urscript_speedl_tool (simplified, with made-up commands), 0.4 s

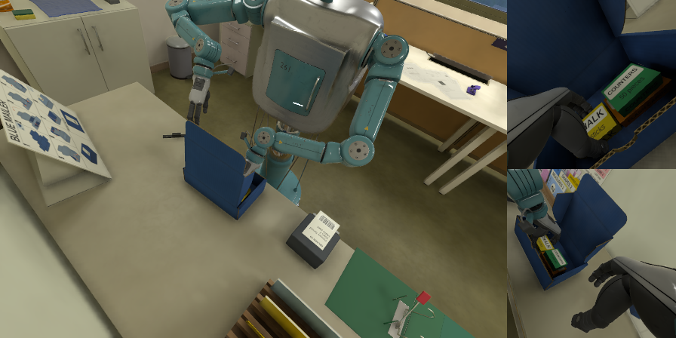R -111 560 681, 0 100 -1, -27 -1 -96, 66, tips 15 6 124, 21 87 125, 4 87 125. L 42 709 484, 0 100 0, 59 0 81, 50, tips 14 -14 124, 21 -78 125, 4 -79 125. Base. Camera 728, 11 77 63, 99 -15 0

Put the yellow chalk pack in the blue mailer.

right: speedl(in_tool([0.000, 0.000, 0.000, 0.00, 0.00, 0.00]), a=5)
right: rq_move(78)
right: set_thumb([0.000, 0.000, 0.000])
right: set_index([0.000, 0.000, 0.000])
right: set_middle([0.000, 0.000, 0.000])
left: speedl(in_tool([0.000, 0.000, 0.000, 0.00, 0.00, 0.00]), a=5)
left: rq_move(106)
left: set_thumb([0.000, 0.020, 0.001])
left: set_index([0.000, -0.015, 0.001])
left: set_middle([0.000, -0.013, 0.001])
set_base([0.000, 0.000, 0.000])
